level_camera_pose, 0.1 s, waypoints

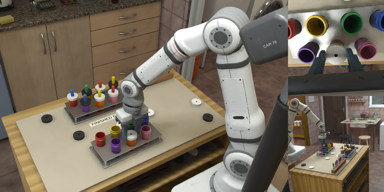R -11 818 837, -2 100 0, 83 2 56, 44. Base. Camera 1815, 3 61 79, 100 -5 0
R497704459498600500583502556044 B500500500

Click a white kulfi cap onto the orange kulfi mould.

R497705459498600500582502557052
